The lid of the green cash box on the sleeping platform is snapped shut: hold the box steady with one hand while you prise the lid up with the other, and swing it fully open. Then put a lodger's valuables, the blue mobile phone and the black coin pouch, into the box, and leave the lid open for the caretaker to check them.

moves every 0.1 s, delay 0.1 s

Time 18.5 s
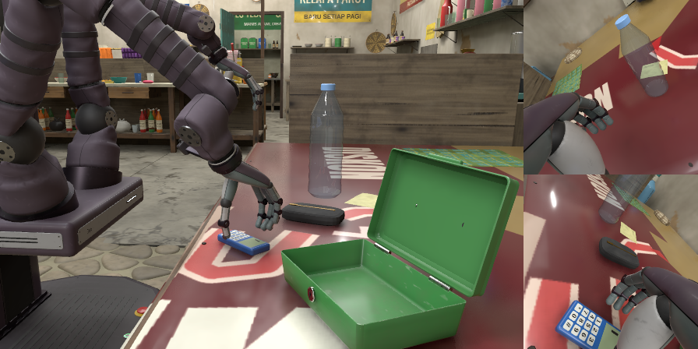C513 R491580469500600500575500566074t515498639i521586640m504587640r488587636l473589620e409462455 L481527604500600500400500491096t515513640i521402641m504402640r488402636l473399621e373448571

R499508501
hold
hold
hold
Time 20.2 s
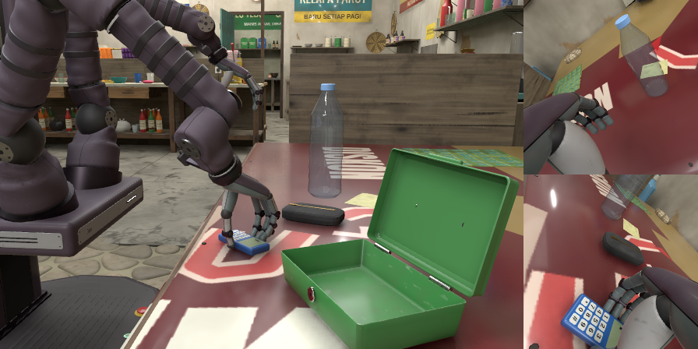C513 R491584469500600500575500566046t516509640i521570640m504570640r487569636l473568620e412463454 L481527604500600500400500491096t515513640i521402641m504402640r488402636l473399621e373448571

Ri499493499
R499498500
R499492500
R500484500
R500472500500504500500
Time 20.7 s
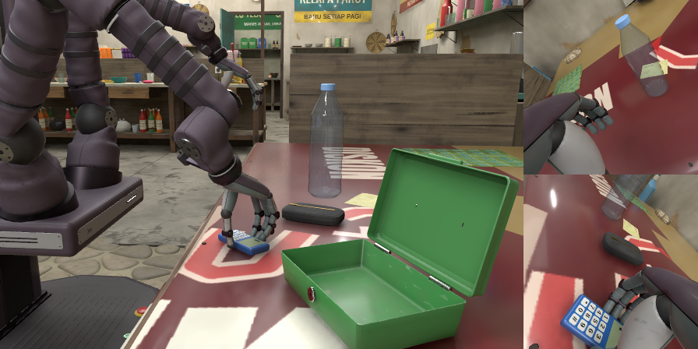C513 R491583469500600500575500566045t516509640i521569641m504569641r487569636l473566620e411463454 L481528604500600500400500491096t515513640i521402641m504402640r488402636l473399621e373448571

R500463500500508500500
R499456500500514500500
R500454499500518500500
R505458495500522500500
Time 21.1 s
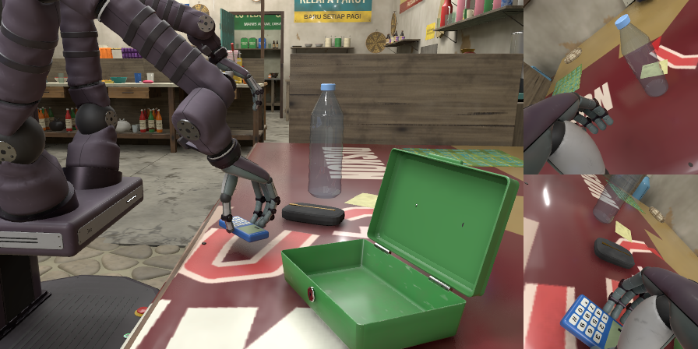C513 R491574469500600500579500561045t516509640i521569641m504569641r487568635l473566620e405459457 L481527604500600500400500491096t515513640i521402641m504402640r488402636l473399621e373448571

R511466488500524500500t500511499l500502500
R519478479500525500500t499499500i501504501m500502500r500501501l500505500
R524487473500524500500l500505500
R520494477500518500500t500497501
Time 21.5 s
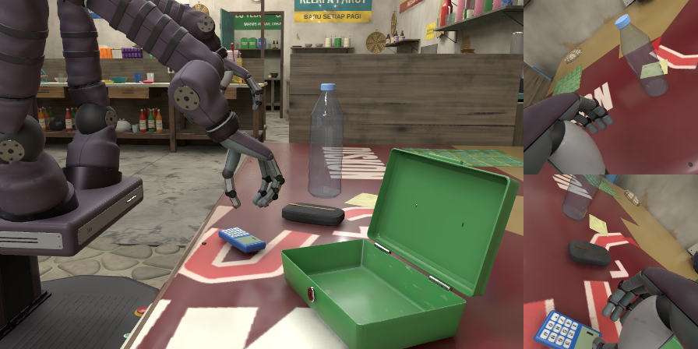C513 R495563465500600500593500537033t515518639i521565640m504567640r487568636l473569620e399455462 L481528604500600500400500491096t515513640i521402641m504402640r488402636l473399621e374448571

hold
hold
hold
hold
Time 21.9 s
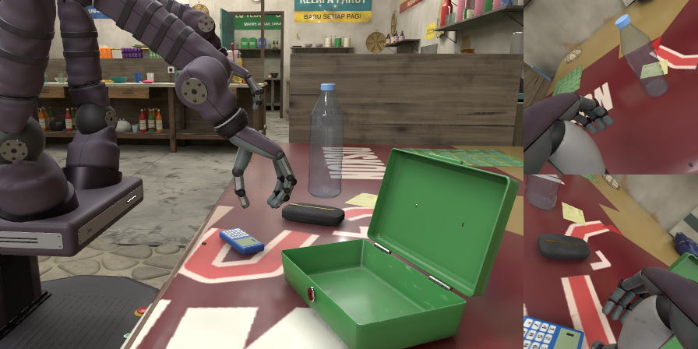C513 R499562461500600500597500526036t515516640i521567640m504568640r487569636l473571620e401455464 L481527604500600500400500491096t515513640i521402641m504402640r488402636l473399621e373448571

R496503504500497500500t500498500i500502500m500502500r500502500l500502500
R492507509500494500500t500486500i500514500m500514500r500513500l500514500
R489512513500491500500t500482500i500519500m500518500r500514500l500515500
R487514516500489500500r500514500l500513500
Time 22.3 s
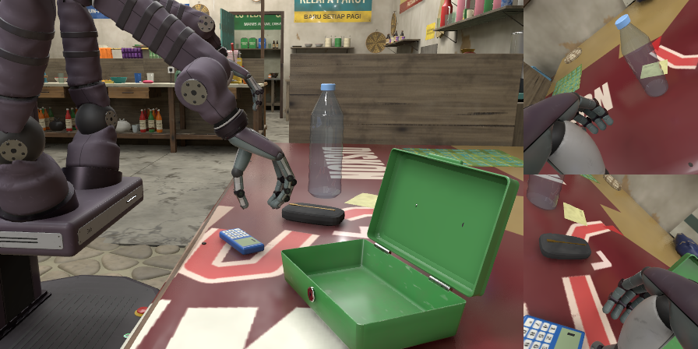C513 R498563462500600500596500529054t515508640i521576641m504577640r487577636l473580621e401455463 L481527604500600500400500491096t515513640i521402641m504402640r488402636l473399621e373448571

R485516517500488500500l500507500
R484517518500488500500l500503500
R485518517500488499500t500499500
R486520516500489500500
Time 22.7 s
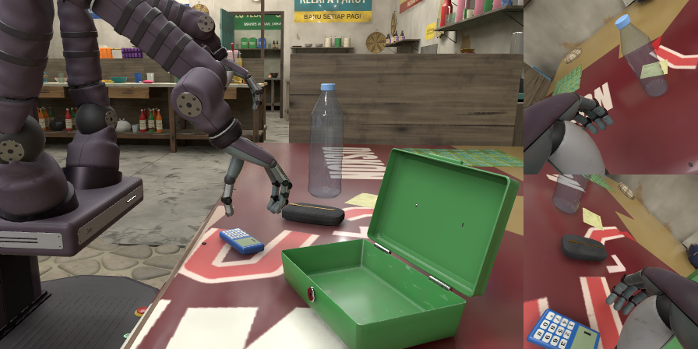C513 R494568466500600500592500539073t515498640i521587640m504586640r487587636l473590621e401456461 L481527604500600500400500491096t515513640i521402641m504402640r488402636l473399621e373448571

R490522512500492500500
R493525508501495500500
R496527504
R497528502
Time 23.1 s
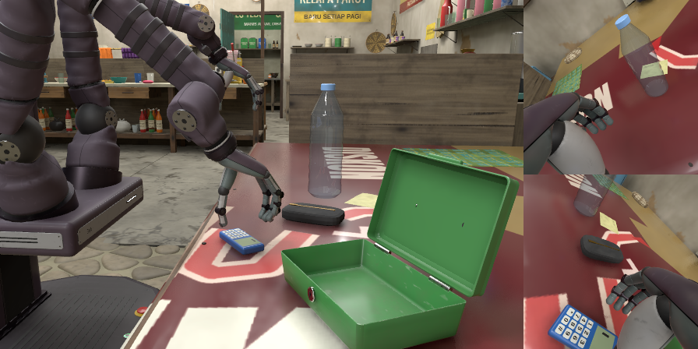C513 R491574471500600500588500548074t515497640i521587640m504586640r487587636l473590621e403457459 L481527604500600500400500491096t515513640i521402641m504402640r488402636l473399621e374448571

R498525501500499500500
R499520501
R499513501
hold
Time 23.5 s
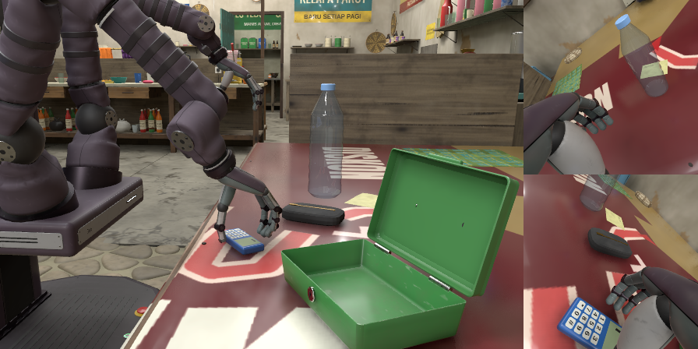C513 R490583471500600500587500549074t515497640i521587640m504586640r487587636l473590621e408461456 L481527604500600500400500491096t515513640i521402641m504402640r488402636l473399621e373448571

hold
hold
hold
Rt500506500i500494500m500494500r500494500l500494500
Rt500512500i500488500m500488500r500488500l500488500
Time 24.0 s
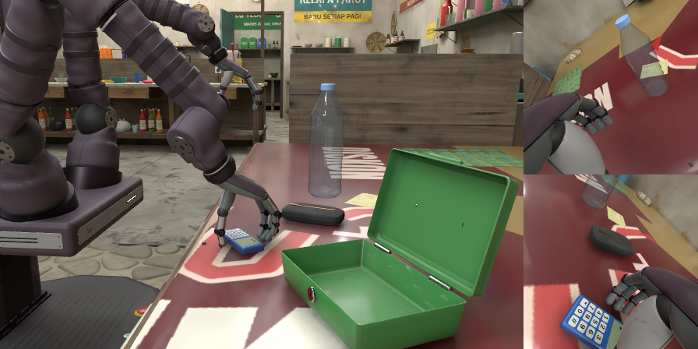C513 R490585471500600500587500549074t515497640i521586640m504586640r487587636l473589621e409461455 L481527604500600500400500491096t515513640i521402641m504402640r488402636l473399621e373448571

Rt500511500i500488500m500488500r500488500l500488500
Rt500509500i500488500m500488500r500488500l500488500
Rt500493500i500495500m500495500r500494500l500495500
Ri500495500m500501500r500496500l500496500
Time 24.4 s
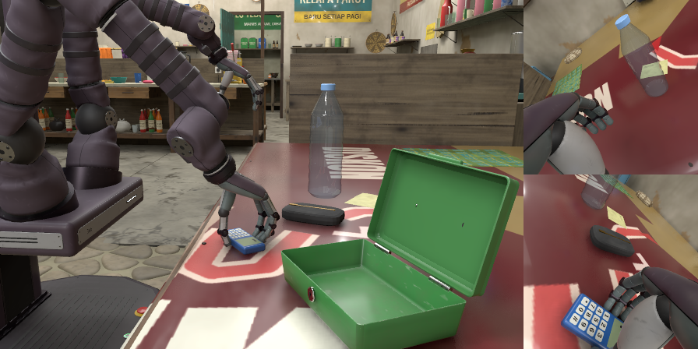C513 R490585471500600500587500549047t515509640i521571641m504571641r487571636l473573621e409461455 L481527604500600500400500491096t515513640i521402641m504402640r488402636l473399621e373448571

Rt500501500i499500500m500501500r500497499l500497500
Rt500510499i499497499m500498499r500499499l500499500
Rt500513499i500496499m500496499
Rt500510499i500494498m500496499r500499500l500496500
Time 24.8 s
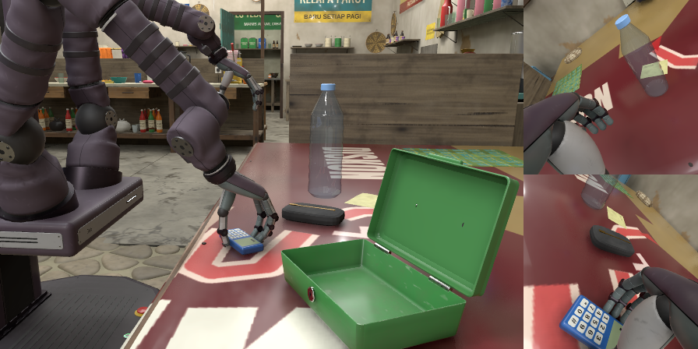C513 R490585471500600500587500549047t516508640i521570640m504570640r487569636l473571621e409461455 L481527604500600500400500491096t515513640i521402641m504402640r488402636l473399621e373448571

Rt500509499i500492498m500494499l500494500
hold
Rm500495500r500497499
Rt499510499
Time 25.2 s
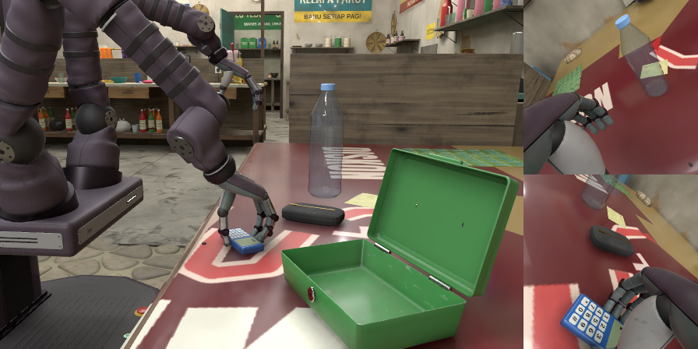C513 R490585471500600500587500549045t516509640i521569640m504569640r487569636l473565621e409461455 L481527604500600500400500491096t515513640i521402641m504402640r488402636l473399621e373448571

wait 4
R500498500
R500492500
R500483500500501500500
R499471500500503500500
R500460499500507500500
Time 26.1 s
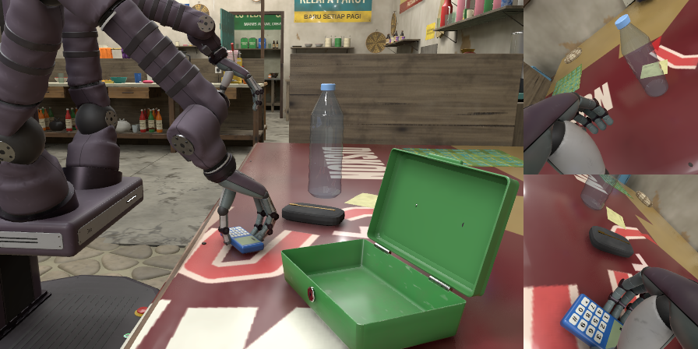C513 R490583471500600500587500549045t516508640i521569640m504569641r487568636l473565621e408461456 L481528604500600500400500491096t515513640i521402641m504402640r488402636l473399621e373448571

R502451497500513500500
R506448492500518500500
R516457481500522500500
R526470468500524500500
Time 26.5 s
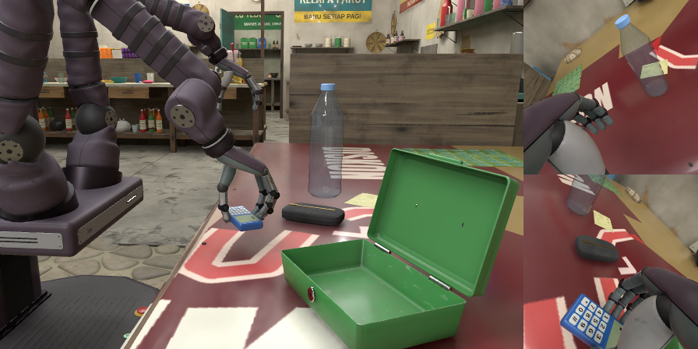C513 R491570470500600500592500539045t516508640i521569640m504569641r487568636l473565621e400455462 L481527604500600500400500491096t515513640i521402641m504402640r488402636l473399621e373448571

R536483456499526500500
R542491449499526499500
R544495446499526499500
R545496445499526499500
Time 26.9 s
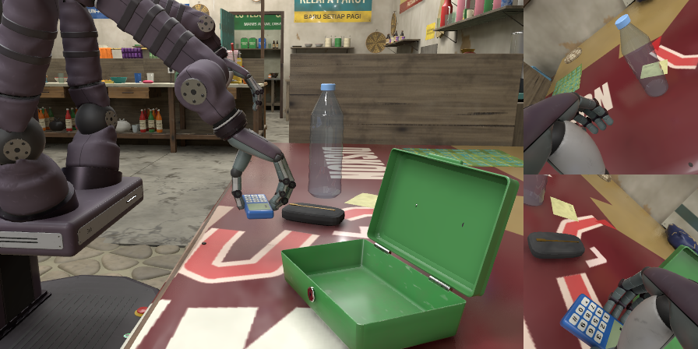C513 R500562459499600501599501514045t516508640i521569640m503569641r487568636l473565621e403455468 L481528604500600500400500491096t515513640i521402641m504402640r488402636l473399621e374448571

R545497445499526499500
R546497444499526499500
R545498445499525499500
R544498445500525500500i500493499m501495498r501498500
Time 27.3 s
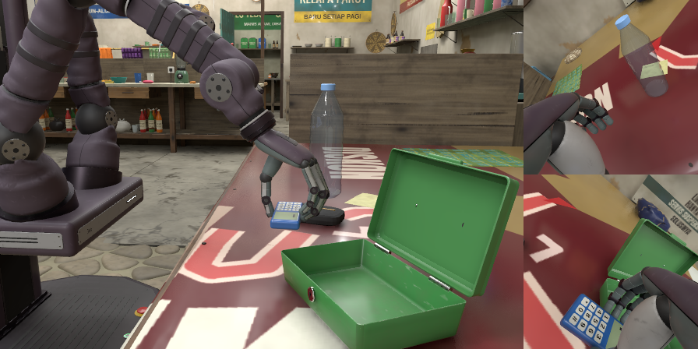C513 R515562442500600500599500486045t516508640i521569640m504569641r487568636l473565621e416461474 L481527604500600500400500491096t515513640i521402641m504402640r488402636l473399621e373448571

R540500451500523500500
R535502458500521499500
R525507470499517499500
R516511481499513499500
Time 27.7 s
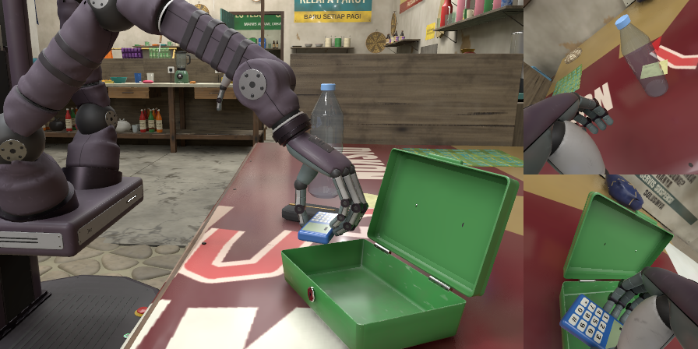C513 R529562424499600501591501459045t516508640i521569641m504568640r488568636l473565621e434474478 L481527604500600500400500491096t515513640i521402641m504402640r488402636l473399621e373448571

R508510490499508499500
hold
hold
hold
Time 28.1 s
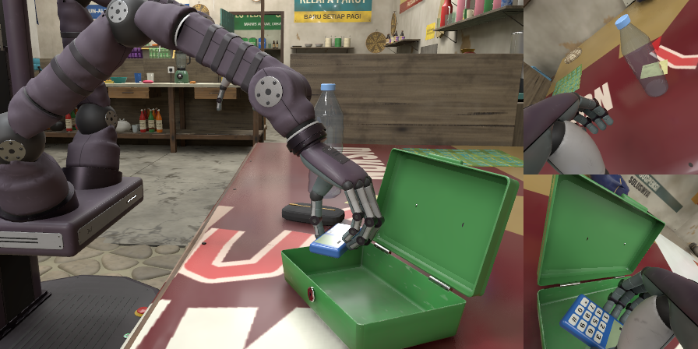C513 R532565420500600500587500451045t516508640i521569641m504568640r488568636l473565621e437477479 L481527604500600500400500491096t515513640i521402641m504402640r488402636l473399621e373448571

R499499501
hold
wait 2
R499507500
R499517500
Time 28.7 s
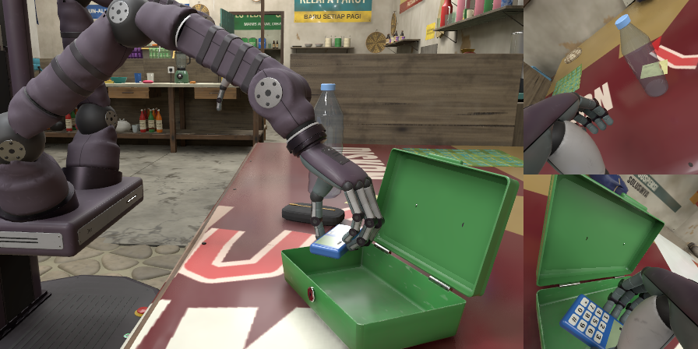C513 R532565420500600500587500450045t516508640i521569641m504568640r488568636l473565621e437477479 L481527604500600500400500491096t515513640i521402641m504402640r488402636l473399621e373448571

R499529500
R499535500
R498536499
R498533499
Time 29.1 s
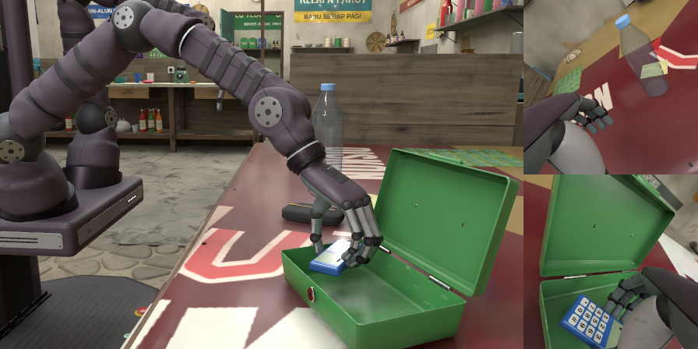C513 R532575420500600500587500450045t516508640i521569641m504568640r488568636l473565621e440481479 L481527604500600500400500491096t515513640i521402641m504402640r488402636l473399621e373448571

R498527500500500500500
R499520500
R499512500
hold
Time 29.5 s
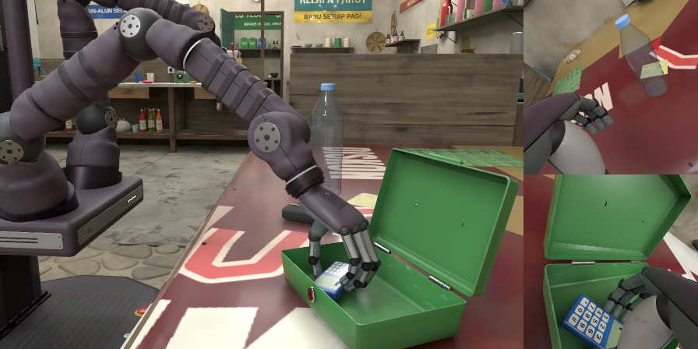C513 R531582420500600500587500450045t516508640i521568641m504568640r488568636l473565621e442484478 L481527604500600500400500491096t515513640i521402641m504402640r488402636l473399621e373448571

R499502500
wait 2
Rt499508499i499495499m500496499
Rt500503500i500498500m500499500r500499500
Rt500499500i500501500m500501500r500501500l500501500
Rt500497500i500503500m500503500r500503500l500504500
Rt500495500i500505500m500505500r500506500l500506500
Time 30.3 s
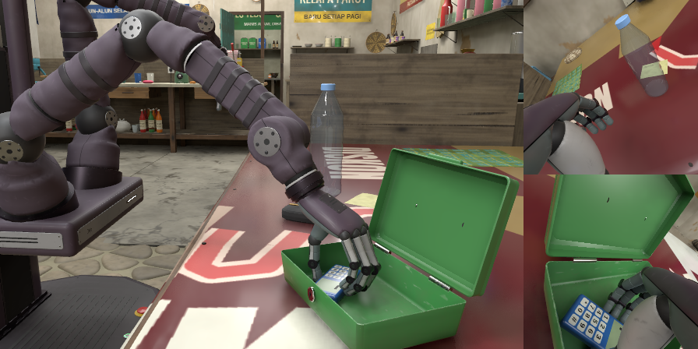C513 R531584420500600500587500450048t516507640i521570641m504569641r488569636l473566621e443484478 L481527604500600500400500491096t515513640i521402641m504402640r488402636l473399621e373448571

Rt500492500i500512500m500511500r500512500l500513501
Rt499497500l500513500
Rt499501500i500509500l500511499
R500497500m500501500r500501500l500505499
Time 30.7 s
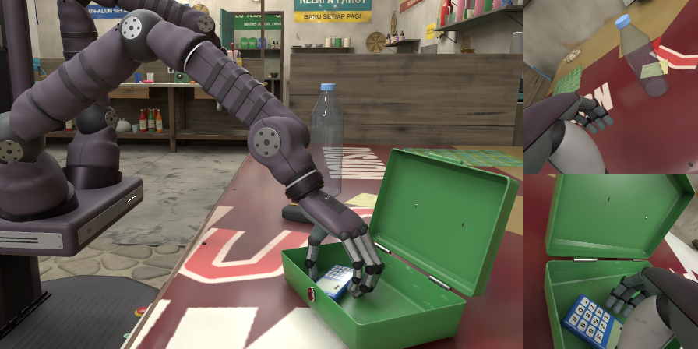C513 R531584420500600500587500450065t515500640i521581641m504580641r488581636l473581621e443484478 L481527604500600500400500491096t515513640i521402641m504402640r488402636l473399621e373448571

R500489500t500502500
R500478500i500499500
R499464500500499500500i500497500
R499454502500497500500
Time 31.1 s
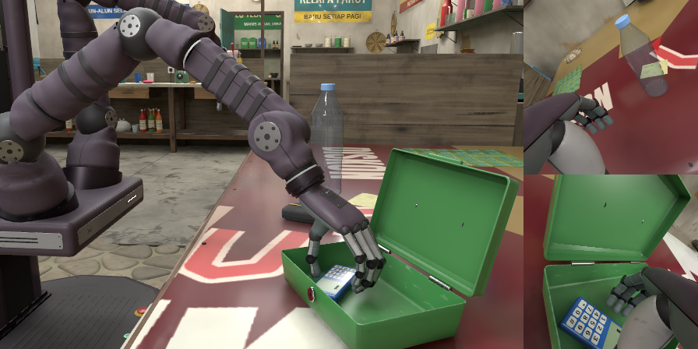C513 R531580420500600500587500450064t515503640i521583641m504581641r488581636l473584620e442484478 L481527604500600500400500491096t515513640i521402641m504402640r488402636l473399621e373448571

R499451508500491500500
R499455517500485500500
R499468530500479500500
R499481542500476500500
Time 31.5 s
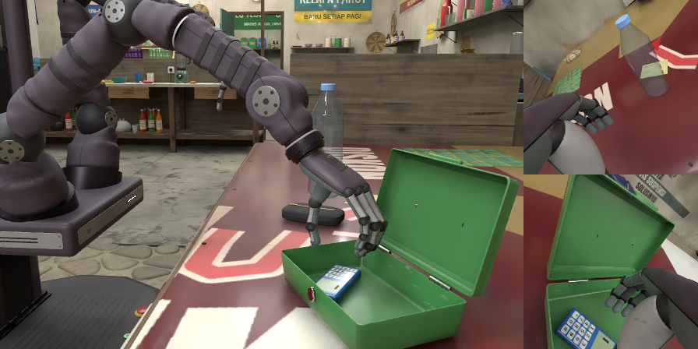C513 R531566423500600500591500459062t515503640i521581641m504581641r488581636l473584620e436477477 L481527604500600500400500491096t515513640i521402641m504402640r488402636l473399621e373448571

R499491550500475500500
R500495554500475500500
R499496555500475500500
R499497555501475500500
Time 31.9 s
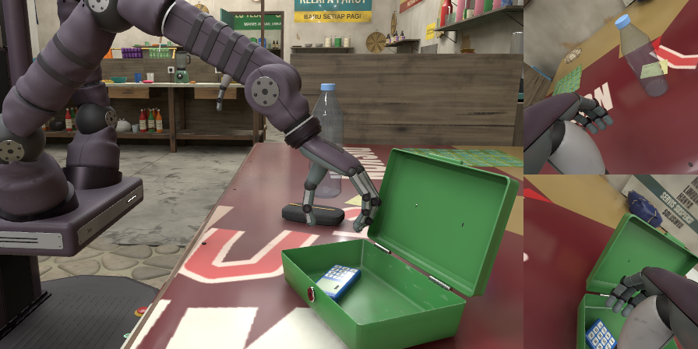C513 R532563438500600499599500485062t515503640i521581641m504581641r488581636l473584620e430471473 L481527604500600500400500491096t515513640i521402641m504402640r488402636l473399621e373448571

R499497555501475500500
R499497555501474500500
R499497555500474500500
R499497555500474500500
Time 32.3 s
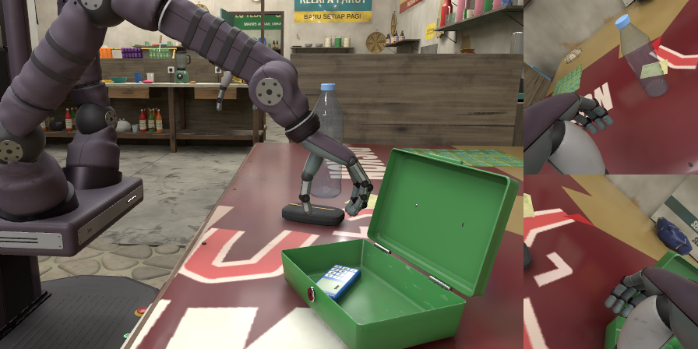C513 R532563457500600500599500516062t515503640i521581641m504581641r488581636l473584620e426468470 L481527604500600500400500491096t515513640i521402641m504402640r488402636l473399621e373448571

R499497555500475500500
R499497555501475500500
R499497555501475500500
R499497555501474500500
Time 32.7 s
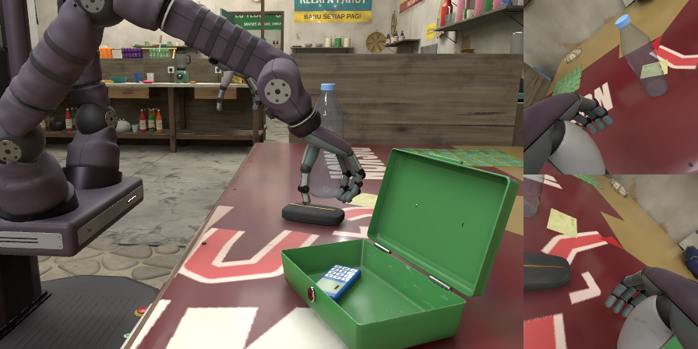C513 R532562472500600499592500539062t515503640i521581641m504581641r488581636l473584620e426469469 L481527604500600500400500491096t515513640i521402641m504402640r488402636l473399621e373448571

R500497555501474500500
R500497555501475500500
R499497555501475500500
R499498555500475500500
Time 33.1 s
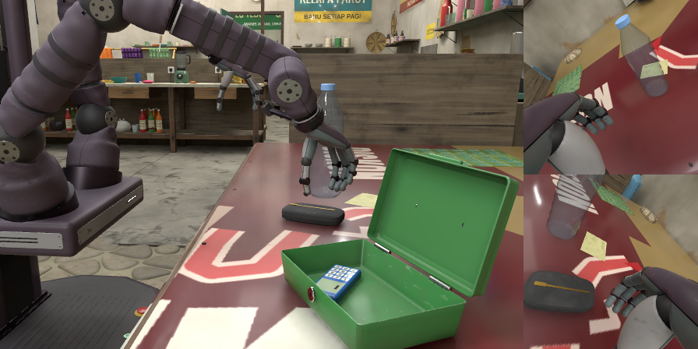C513 R532562491500600500576500565062t515503640i521581641m504581641r488581636l473584620e430472469 L481527604500600500400500491096t515513640i521402641m504402640r488402636l473399621e373448571

R499497554500475500500e516513512
R499499552500475500500e518515514
R499504545501477500500e518517512
R499510535501479500500
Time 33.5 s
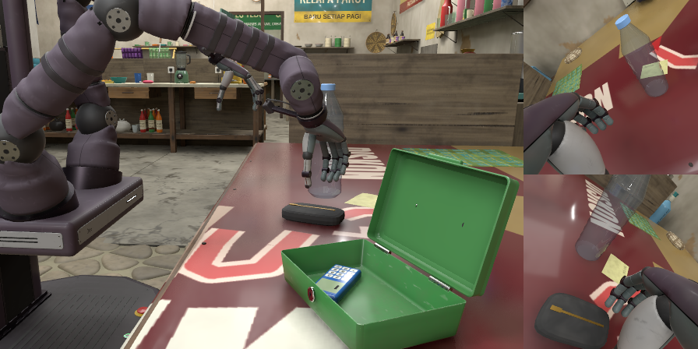C513 R532561506500600499558501581062t515503640i521581641m504581641r488581636l473584620e434475472 L481527604500600500400500491096t515513640i521402641m504402640r488402636l473399621e373448571

R499518522501484500500
R499521511500488500500
R499517504
hold
